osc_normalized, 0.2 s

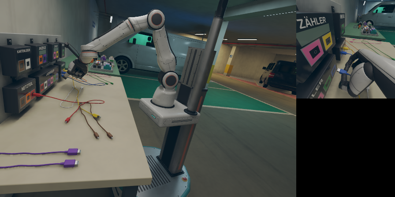R 644 -319 908, 52 -14 -84, -30 -95 -3, 1, tips 29 50 154, 29 81 156, 9 64 89, -15 62 80, -32 60 72. Base. Camera 690 812 1210, -50 -81 -31, -86 47 18

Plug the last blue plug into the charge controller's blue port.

[0.003, -0.004, -0.003, -0.010, 0.003, -0.009, 0.99, -0.005, -0.006, 0.004, 0.000, 0.000, 0.000, 0.000, 0.000, 0.000, 0.000, 0.000, 0.000, 0.000, 0.000, 0.000, 0.000, 0.000, 0.000]
